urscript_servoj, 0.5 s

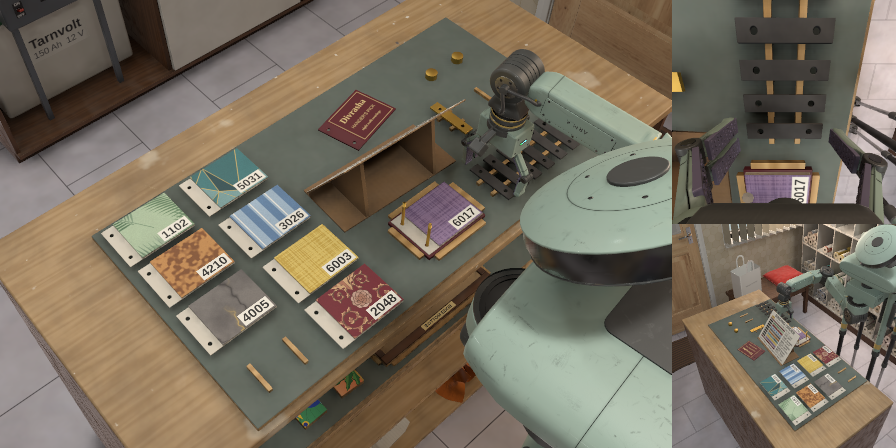R joints 112 101 -79 113 -76 96 -81, 485 -354 43, 0 0 -100, -99 11 0, 108. Torso joints 601. Base. Camera 31 569 1198, 41 -44 -80, -74 -68 -1
servoj([1.9532, 1.7588, -1.3753, 1.9754, -1.3178, 1.6737, -1.4103])
rq_move(26)
set_torso([0.601])
set_base([0.000, 0.000, 0.0000])

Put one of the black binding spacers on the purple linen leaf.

servoj([1.9593, 1.7435, -1.3931, 2.0041, -1.3448, 1.6520, -1.4031])
